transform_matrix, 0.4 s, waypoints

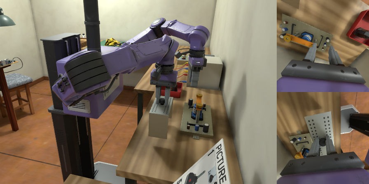R 391 -122 964, 0 0 -100, -100 -1 0, 23. L 500 104 975, 0 0 -100, -22 98 0, 42. Base. Camera 492 -858 1329, -24 88 -41, 96 27 1
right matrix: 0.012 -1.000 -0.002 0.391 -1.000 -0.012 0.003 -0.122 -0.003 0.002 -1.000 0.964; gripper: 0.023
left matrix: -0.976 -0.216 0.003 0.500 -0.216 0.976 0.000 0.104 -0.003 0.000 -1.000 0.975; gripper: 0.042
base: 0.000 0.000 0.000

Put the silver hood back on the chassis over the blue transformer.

right matrix: 0.011 -1.000 -0.005 0.449 -1.000 -0.011 -0.005 -0.033 0.005 0.005 -1.000 1.034; gripper: 0.013
left matrix: -0.964 -0.266 -0.003 0.422 -0.266 0.964 -0.003 0.174 0.004 -0.003 -1.000 1.017
